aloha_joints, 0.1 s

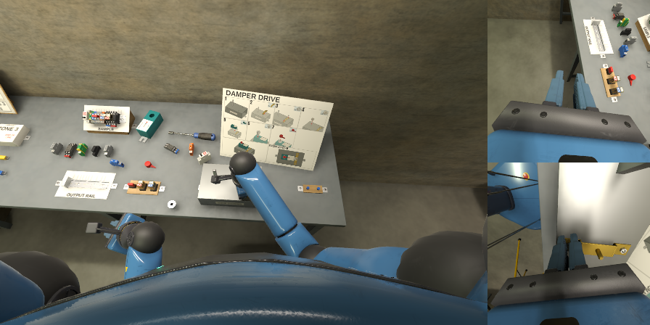R joints -32 4 100 0 -104 111, 400 -13 97, 0 0 -100, 98 19 0, 9. L joints 0 -38 138 -47 -82 -111, 260 377 204, 26 72 -64, 94 -34 -1, 22. Torso joints 832. Base. Camera 95 -3 881, 49 -2 -87, -4 -100 0
[-0.002, -0.672, 2.416, -0.819, -1.430, -1.931, 0.23, -0.563, 0.070, 1.751, 0.003, -1.823, 1.946, 0.10, 0.832, 0.000, 0.000, 0.000]

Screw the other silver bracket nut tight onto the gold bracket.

[-0.005, -0.671, 2.415, -0.820, -1.432, -1.929, 0.23, -0.558, 0.076, 1.743, 0.004, -1.820, 2.238, 0.26, 0.832, 0.000, 0.000, 0.000]
